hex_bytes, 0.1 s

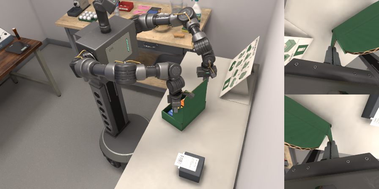R 79 1085 902, 0 100 0, -1 0 -100, 2. L 281 1087 1104, 0 100 0, -100 0 0, 2. Base. Camera 1292, -8 72 69, 99 11 0

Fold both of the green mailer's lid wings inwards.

8027D88027F88078F5FF88088288017EF7FB70FFF6800800800
